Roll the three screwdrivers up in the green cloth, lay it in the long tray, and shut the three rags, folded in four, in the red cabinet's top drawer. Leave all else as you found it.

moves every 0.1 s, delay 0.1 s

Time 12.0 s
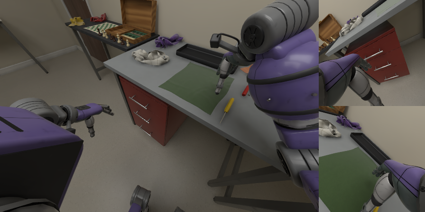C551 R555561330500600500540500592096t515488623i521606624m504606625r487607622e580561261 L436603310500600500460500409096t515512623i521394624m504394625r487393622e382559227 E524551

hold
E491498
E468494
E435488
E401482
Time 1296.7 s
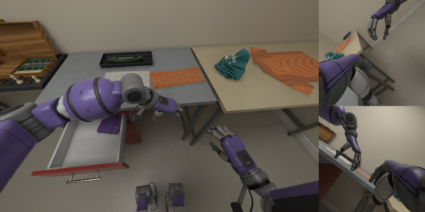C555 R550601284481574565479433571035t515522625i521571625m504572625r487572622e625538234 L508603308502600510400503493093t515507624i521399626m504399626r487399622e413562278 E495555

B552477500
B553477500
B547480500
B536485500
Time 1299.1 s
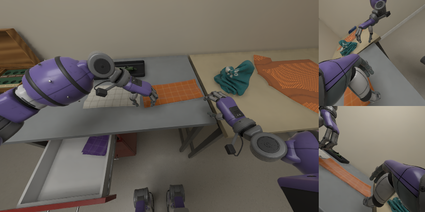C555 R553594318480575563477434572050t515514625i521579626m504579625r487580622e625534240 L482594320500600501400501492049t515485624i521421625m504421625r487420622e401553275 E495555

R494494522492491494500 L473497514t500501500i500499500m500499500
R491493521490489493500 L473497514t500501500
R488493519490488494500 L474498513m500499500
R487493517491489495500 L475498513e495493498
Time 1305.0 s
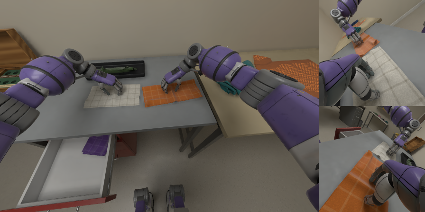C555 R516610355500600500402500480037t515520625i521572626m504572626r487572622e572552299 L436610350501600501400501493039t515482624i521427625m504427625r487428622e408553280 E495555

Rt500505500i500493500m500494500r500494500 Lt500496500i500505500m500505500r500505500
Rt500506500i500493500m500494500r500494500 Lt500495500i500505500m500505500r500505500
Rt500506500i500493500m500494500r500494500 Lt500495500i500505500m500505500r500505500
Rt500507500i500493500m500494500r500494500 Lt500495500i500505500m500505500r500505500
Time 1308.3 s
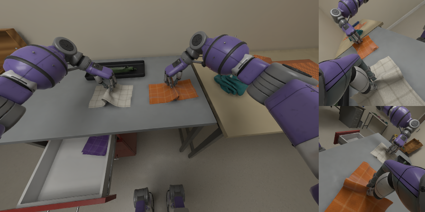C555 R517599355500600500402500481000t515536625i522550626m505552626r487547621e575548299 L435599350500600500400500493000t515465625i522449626m504449626r487452622e404548279 E495555

R500487500 L500487500
R500489500 L500489500
R500493499 L500493499
R500496500 L500497500
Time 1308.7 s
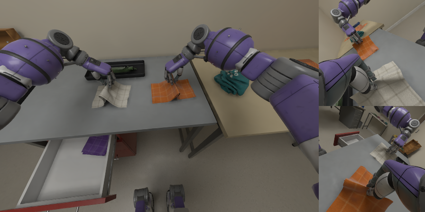C555 R517594355500600500402500480000t515536625i522550626m505552626r487547621e576545300 L436594350500600500400500493000t515465625i522449626m504449626r487452622e403546279 E495555

L500499500
hold
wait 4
L500500499
hold
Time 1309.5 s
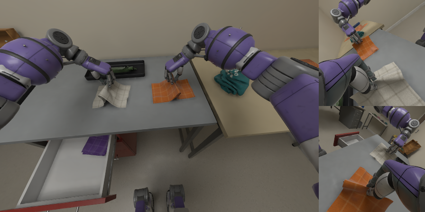C555 R517593355500600500402500480000t514536625i522550625m505552626r487547621e576544300 L436593350500600500400500493000t515465625i522449626m504449626r487452622e403546279 E495555

hold
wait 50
R500494500 L500495500
R500488499 L500490500
R500482499 L500484499
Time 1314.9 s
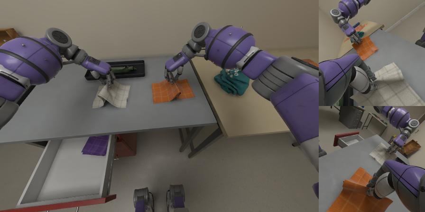C555 R517592354500600500402500481000t514536625i522550625m505552626r487547621e576544300 L436592349500600500400500493000t515465625i522449626m504449626r487452622e403546279 E495555

R500480498 L500482498
R500477498 L500481497
R501478498 L500482496
R501479497 L500481496
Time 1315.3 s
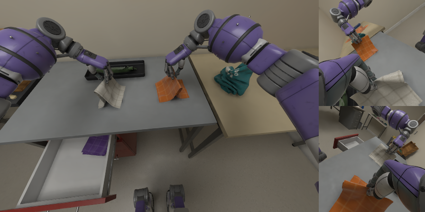C555 R517583354500600500402500481000t514536625i522550625m505552626r487547621e578541300 L436585348500600500400500493000t515465625i522449626m504449626r487452622e401543279 E495555

R500479497 L500482496e495489498
R500479496 L502482495
R501478495500502500500 L502480493
R503478492500503500500 L504480491
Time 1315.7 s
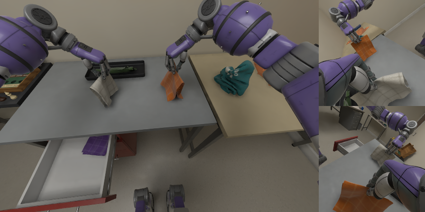C555 R517574352500600500402500481000t514536625i522550625m505552626r487547621e579537300 L436577347500600500400500493000t515465625i522449626m504449626r487452622e399540278 E495555

R505477491500503500500e513489495 L506478489
R505477489500502500500e513488495 L508479487
R506480488499503500500 L508482486
R506486488499503500500 L509487487499500500500
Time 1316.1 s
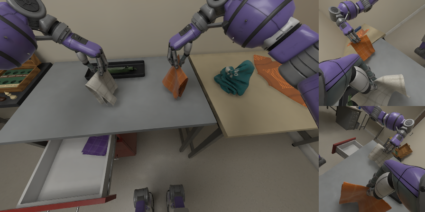C555 R519565348500600501401500485000t514536625i522550625m505553626r487547621e584533298 L439568342500600501400500493000t515465625i522449626m504449626r487452622e396537275 E495555

R507490487500503500500 L509490487
R508494487500505500500 L509494486
R509497487500507501500 L509497485500499500500
R509498486499508501500 L510499485
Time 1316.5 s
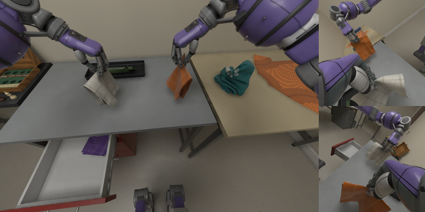C555 R522561343500600500400500492000t514536625i522550625m505553626r487547621e590532295 L442564336500600500400500492000t515465625i522449626m504449626r487452622e393536272 E495555

R510498486499508500500 L510499485
R512499485500508500500 L511499485500499499500
R513499484500508500500 L512499484
R514499483500507500500 L512499483499499500500
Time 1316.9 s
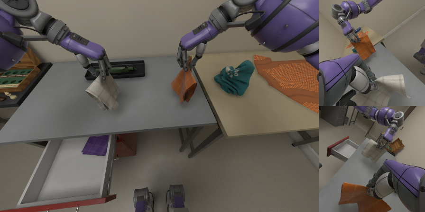C555 R527560336500600500400500503000t514536625i522550625m505553626r487547621e598532289 L447564329500600500400500491000t515465625i522449626m504449626r487452622e390537269 E495555

R515499483500507500500 L512499483499499500500e494497492
R516499483499508500500 L513499483
R516499482499508500500 L513499482500499500500
R517500481500508500500 L514500481
